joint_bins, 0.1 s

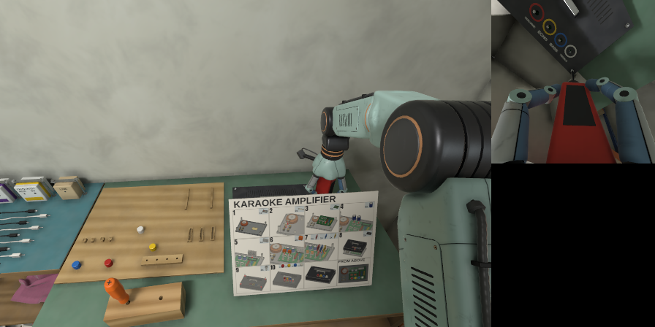R joints 3 36 81 -2 62 67, 553 -44 200, -7 -4 -100, 35 -94 1, 41, tips 0 -26 144, 31 12 146, -20 17 145. Torso joints 301. Base. Camera 53 208 762, 76 -1 -65, -2 -100 0

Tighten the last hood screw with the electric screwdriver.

128 127 129 128 129 122 46 128 128 128 128 128 128 128 128 128 128 128 128 128
